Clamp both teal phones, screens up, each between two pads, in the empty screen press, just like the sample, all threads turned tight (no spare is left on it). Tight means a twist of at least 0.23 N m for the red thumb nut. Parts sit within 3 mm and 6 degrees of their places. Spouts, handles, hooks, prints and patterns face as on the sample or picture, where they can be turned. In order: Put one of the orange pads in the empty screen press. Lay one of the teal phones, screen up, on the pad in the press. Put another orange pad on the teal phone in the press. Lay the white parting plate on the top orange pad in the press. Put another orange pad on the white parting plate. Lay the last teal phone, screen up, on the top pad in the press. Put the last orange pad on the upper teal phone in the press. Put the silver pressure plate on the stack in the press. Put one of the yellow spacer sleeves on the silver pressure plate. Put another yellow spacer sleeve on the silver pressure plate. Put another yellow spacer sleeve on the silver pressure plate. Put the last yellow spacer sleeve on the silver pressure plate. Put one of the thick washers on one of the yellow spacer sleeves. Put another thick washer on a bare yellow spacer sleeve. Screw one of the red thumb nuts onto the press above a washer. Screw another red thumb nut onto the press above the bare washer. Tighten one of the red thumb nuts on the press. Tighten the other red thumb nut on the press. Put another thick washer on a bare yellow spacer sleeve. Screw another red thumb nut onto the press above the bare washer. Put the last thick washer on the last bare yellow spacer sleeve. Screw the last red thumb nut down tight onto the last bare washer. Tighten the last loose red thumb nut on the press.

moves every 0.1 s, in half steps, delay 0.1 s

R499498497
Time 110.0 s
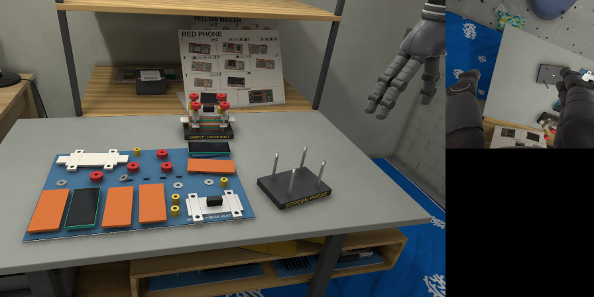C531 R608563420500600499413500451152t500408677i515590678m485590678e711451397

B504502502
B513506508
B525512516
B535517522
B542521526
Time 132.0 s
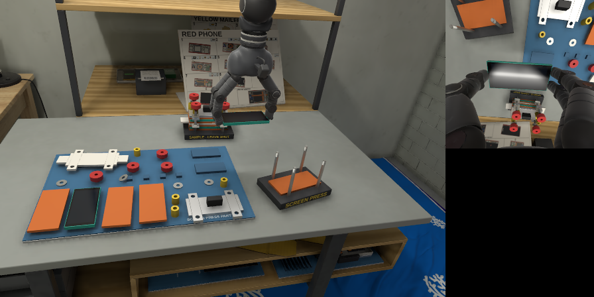C531 R523587439499600501404500473119t500427676i515569678m485569678e624468441

R591504436499484497500e580510496
R588506437498486499500e579512494
R584510439498488499500e573516493
R579510445498490499500e569516491
R565510454499492497500e556518494
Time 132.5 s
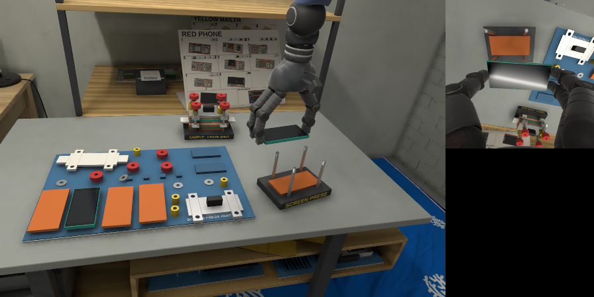C531 R546589423499600501408500460119t500427676i515569678m485569678e646470439

R550508464499494497500e543518497
R532506476e529514498
R518504485498498499500e520510497
R508500490498498499500
hold
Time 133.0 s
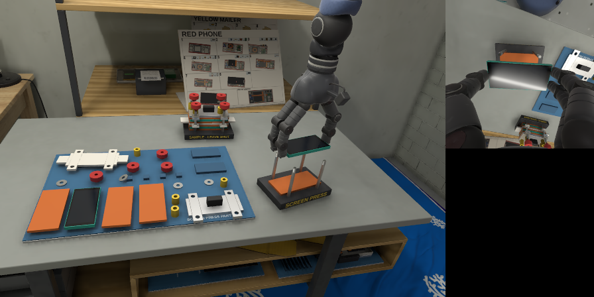C531 R556591416500600500410500457119t500427676i515569678m485569678e655472438

hold
hold
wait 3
R499510497
R500524496
R499540497
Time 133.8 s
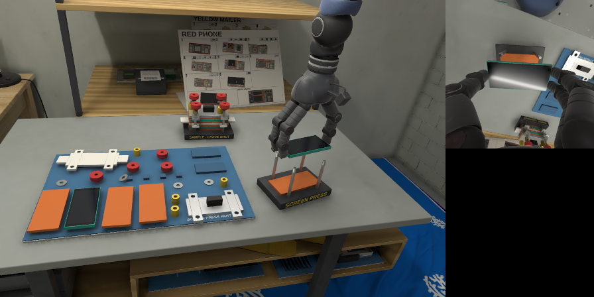C531 R556592416500600500410500456119t500427676i515569678m485569678e655473438

R499552497
R501558498e489536512
R500558496e491532511
R500554496e494532510
R499552497e494534510
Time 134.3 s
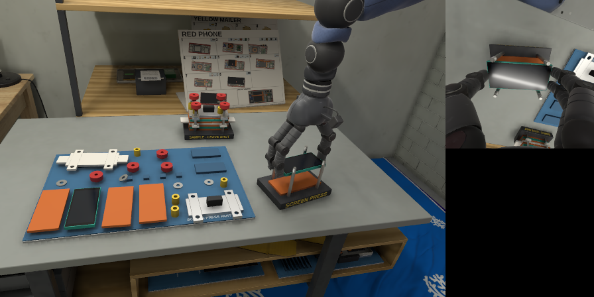C531 R556606416501600500410500456119t500427676i515569678m485569678e652480441

R499542497
R501530498
R501518498
R499510497
hold
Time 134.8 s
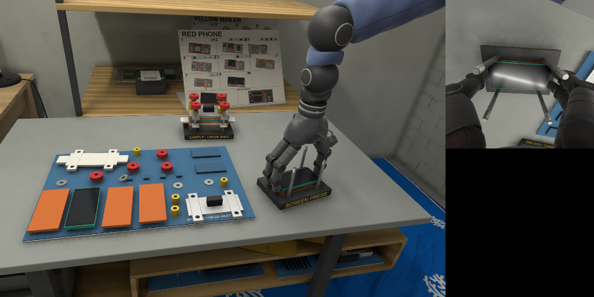C531 R556617416500600500410500456119t500427676i515569678m485569678e650486443

R499500497
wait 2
Rt500510501i500493501m500491501
Rt500503500i500498500m500497500
Rt500499500i500501500m500501500
Rt500498500i500502500m500502500
Rt500497500i500503500m500503500
Rt500496500i500504500m500504500
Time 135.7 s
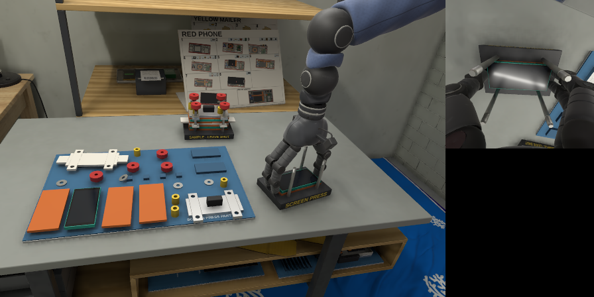C531 R556618416500600500410500456124t500425676i515571678m485571678e650487444

Rt500493500i500509500m500509500
Rt500495500i500509500m500507500
Ri500505500
Rt500500501i500501500
hold
hold
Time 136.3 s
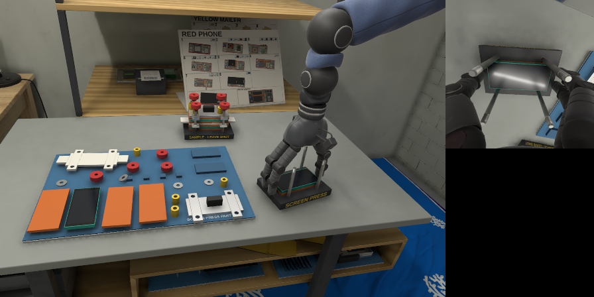C531 R556618416500600500410500456139t500418676i515580678m485579678e650487444

hold
hold
hold
R499496497
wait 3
R499486497
R499468497
R500442496e517470489
R500418496e523456483
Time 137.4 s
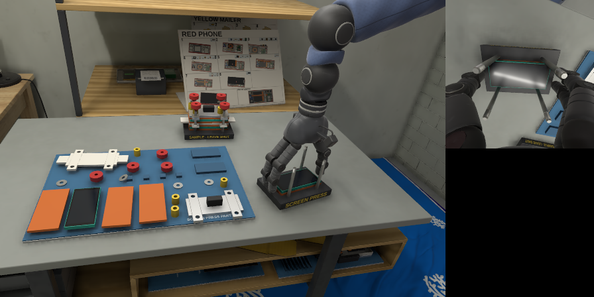C531 R556615416500600500410500456139t500418677i515580678m485579678e650486443

R497398496e525450480
R488396493e515450481
R461408488501496498500e476448489
R429432479499488497500e438454500
R405462472499476497500e403464506
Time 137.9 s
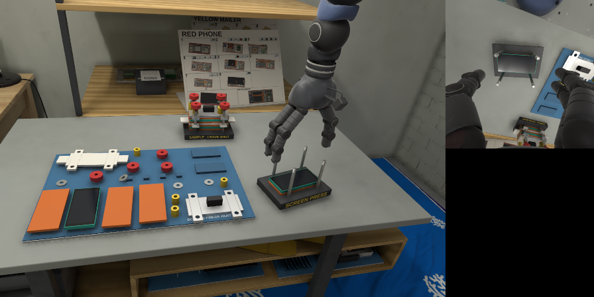C531 R553592415499600501410500455139t500418677i515580678m485579678e652472439

R396486469500466500500e389478507
R395498467500460500500e387484506
R393498466499456502500e388484499
R395498467499452502500
R395500467500448500500
